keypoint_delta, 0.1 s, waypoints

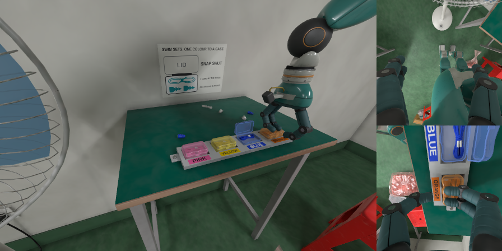R 265 223 323, 4 100 -8, -31 9 95, 19, tips 0 -20 130, 12 16 128, -12 17 128. L -227 -70 -103, 0 100 0, 70 0 71, 126, tips 0 75 145, 12 -74 147, -12 -74 147. Base. Head -45 31. Camera 247, 0 51 86, 100 0 0

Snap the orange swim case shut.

R499506499503499494501501502i500504504m500504504 L501499500498500500498500501 B500500500 E502500
